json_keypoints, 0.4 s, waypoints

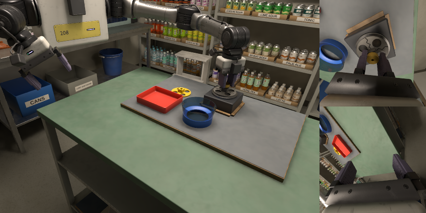R 421 -235 203, 20 39 -90, -26 -86 -44, 94. L 681 316 116, 0 0 -100, 39 92 0, 28. Base. Camera 1090 -397 468, -64 57 -51, 66 75 2
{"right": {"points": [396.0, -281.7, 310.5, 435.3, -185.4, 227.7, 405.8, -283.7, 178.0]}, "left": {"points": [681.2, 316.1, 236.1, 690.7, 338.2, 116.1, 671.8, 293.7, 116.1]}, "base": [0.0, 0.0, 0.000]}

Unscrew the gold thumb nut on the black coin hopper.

{"right": {"points": [396.2, -282.0, 310.3, 435.5, -185.8, 227.5, 406.0, -284.0, 177.8]}, "left": {"points": [682.0, 315.3, 236.0, 672.2, 334.2, 116.0, 691.7, 296.5, 116.0]}, "base": [0.0, -0.1, 0.000]}
